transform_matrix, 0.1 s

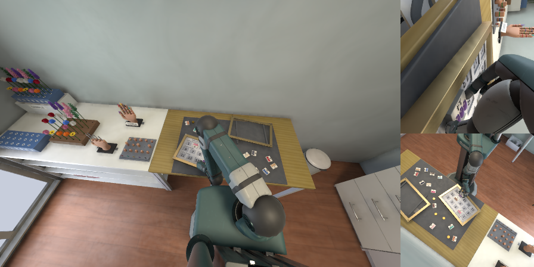R 388 191 34, 66 -17 -73, 25 97 0, 25, tips 16 19 125, 15 73 125, 6 45 63. Base. Camera 11 181 967, 56 6 -83, 11 -99 0
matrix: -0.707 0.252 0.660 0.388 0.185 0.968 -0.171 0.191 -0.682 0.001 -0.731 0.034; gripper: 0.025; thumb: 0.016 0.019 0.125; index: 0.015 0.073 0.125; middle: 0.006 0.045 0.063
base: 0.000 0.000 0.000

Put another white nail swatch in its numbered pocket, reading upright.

matrix: -0.706 0.253 0.661 0.388 0.185 0.967 -0.173 0.192 -0.683 0.000 -0.730 0.035; gripper: 0.024; thumb: 0.016 0.018 0.125; index: 0.015 0.074 0.125
